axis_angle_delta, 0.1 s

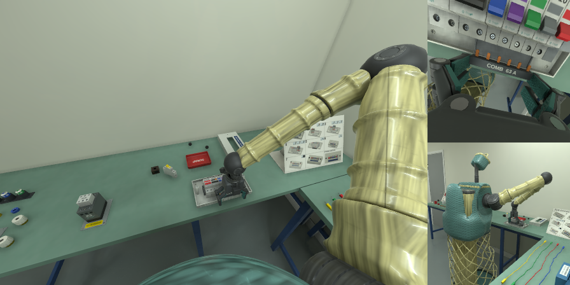R 460 -212 53, -1 0 -100, -2 -100 0, 106. Base. Camera 132 -26 676, 75 -23 -62, -30 -96 0

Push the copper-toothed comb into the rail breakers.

position: 0.6 0.0 -0.9; rotation: 0.40 -0.71 -0.57 0.4; gripper: 9.7
base: 0.0 0.0 0.0
